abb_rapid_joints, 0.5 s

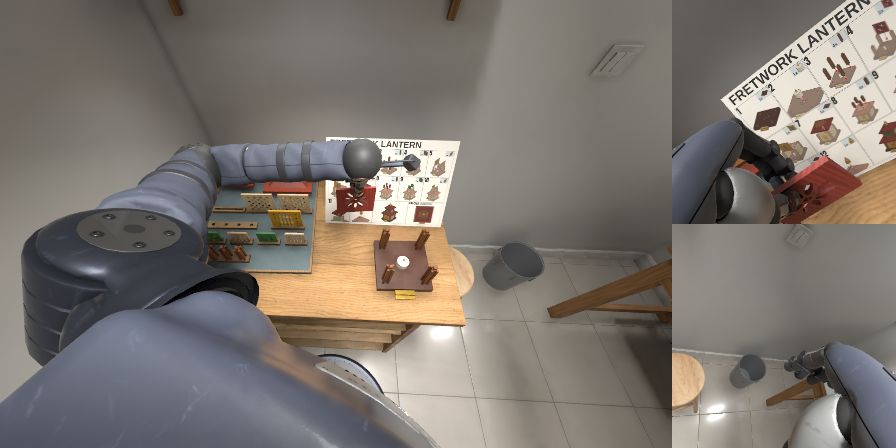R joints -20 132 28 111 101 -50 46, 530 -289 531, 0 0 -100, 100 0 0, 96, tips 15 -12 123, 21 106 124, 4 106 125, -13 107 122, -28 104 102. L joints 49 49 -61 119 28 -103 92, 504 253 267, 0 0 -100, -79 -61 0, 1, tips 14 -39 124, 23 -55 125, 6 -55 125, -10 -43 56, -22 -41 51. Torso joints 898. Base. Head 35 56. Camera 108 41 767, 46 32 -83, 58 -82 0
T_ROB_R: MoveAbsJ [-19.7,131.8,27.8,110.8,101.0,-49.9,46.5], vmax, fine, tool0;
T_ROB_R: g_MoveTo 96.0;
T_ROB_R: Set_thumb [14.9,-12.1,123.1];
T_ROB_R: Set_index [21.1,105.7,124.2];
T_ROB_R: Set_middle [4.0,106.3,125.3];
T_ROB_R: Set_ring [-12.5,106.7,121.6];
T_ROB_R: Set_little [-28.1,104.4,102.2];
T_ROB_L: MoveAbsJ [49.3,49.0,-61.4,119.1,28.3,-102.5,92.1], vmax, fine, tool0;
T_ROB_L: g_MoveTo 1.2;
T_ROB_L: Set_thumb [14.3,-38.7,124.1];
T_ROB_L: Set_index [23.0,-54.9,125.0];
T_ROB_L: Set_middle [5.7,-55.0,124.9];
T_ROB_L: Set_ring [-10.2,-43.4,55.8];
T_ROB_L: Set_little [-22.0,-41.4,51.2];
Set_torso [897.5];
Set_base [0.0,0.0,0.0];
Set_head [35.1,56.0];

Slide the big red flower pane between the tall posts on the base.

T_ROB_R: MoveAbsJ [-19.8,131.7,27.7,110.8,101.0,-49.9,46.5], vmax, fine, tool0;
T_ROB_R: Set_thumb [14.9,-12.0,123.1];
T_ROB_L: MoveAbsJ [53.8,27.2,-66.3,103.9,22.1,-107.8,94.4], vmax, fine, tool0;
T_ROB_L: g_MoveTo 0.0;
T_ROB_L: Set_thumb [15.3,-51.6,119.7];
T_ROB_L: Set_index [22.4,-48.6,122.9];
T_ROB_L: Set_middle [5.4,-48.1,121.7];
T_ROB_L: Set_ring [-10.3,-43.7,55.6];
T_ROB_L: Set_little [-21.5,-41.0,51.6];
Set_head [35.0,56.0];
